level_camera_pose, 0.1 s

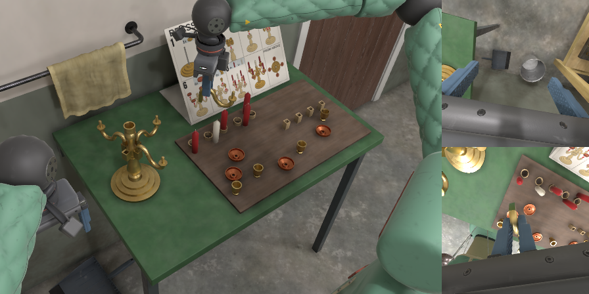R 18 740 875, 0 100 -1, 24 1 97, 11. L -246 719 414, 0 100 0, -79 0 -62, 110. Base. Camera 1019, 5 74 68, 100 -7 0
R504685469500600499524501597011 L438680354500600500421500438110 B500500500

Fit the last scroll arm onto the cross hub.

R494681461500600499550501587000
